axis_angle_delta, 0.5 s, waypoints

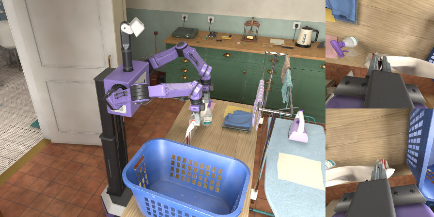R 539 -127 1130, 14 0 -99, -2 -100 0, 2. L 545 126 1130, 14 0 -99, -2 -100 0, 15. Base. Camera 761 -1435 2032, -27 80 -53, 95 31 -1

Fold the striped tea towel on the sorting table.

right position: 9.1 -0.5 -0.1; rotation: -0.01 -1.00 -0.01 15.5; gripper: 0.0
left position: 9.0 0.1 -0.1; rotation: 0.00 -1.00 0.00 15.7; gripper: 1.1
base: 0.0 0.0 0.0
